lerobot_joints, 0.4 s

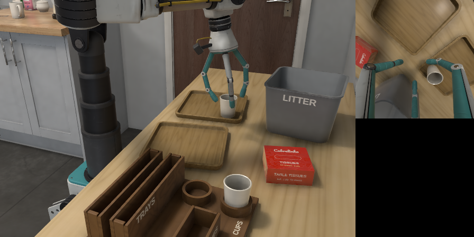R joints 71 44 -76 93 -110 83 115, 579 -166 101, 17 2 -99, -37 93 -4, 75, tips 0 -44 199, 38 22 199, -38 22 200. Torso joints 407. Base. Camera 778 -1090 497, -33 84 -44, 93 36 -1
{"j1.pos": 71.2, "j2.pos": 44.4, "j3.pos": -76.5, "j4.pos": 92.5, "j5.pos": -110.4, "j6.pos": 82.6, "j7.pos": 115.1, "grip.pos": 43, "thumb_x.pos": 0.0, "thumb_y.pos": -43.8, "thumb_z.pos": 199.2, "index_x.pos": 38.2, "index_y.pos": 21.9, "index_z.pos": 199.3, "middle_x.pos": -38.4, "middle_y.pos": 22.2, "middle_z.pos": 199.6, "t1.pos": 407.4, "forward.pos": 0.0, "left.pos": 0.0, "turn_left.pos": 0.0}

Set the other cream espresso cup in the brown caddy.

{"j1.pos": 71.7, "j2.pos": 37.1, "j3.pos": -77.9, "j4.pos": 95.0, "j5.pos": -112.3, "j6.pos": 84.8, "j7.pos": 128.6, "grip.pos": 43, "thumb_x.pos": 0.0, "thumb_y.pos": -44.0, "thumb_z.pos": 199.2, "index_x.pos": 37.9, "index_y.pos": 22.4, "index_z.pos": 199.4, "middle_x.pos": -38.8, "middle_y.pos": 22.3, "middle_z.pos": 199.6, "t1.pos": 407.4, "forward.pos": 0.0, "left.pos": -0.1, "turn_left.pos": 0.0}
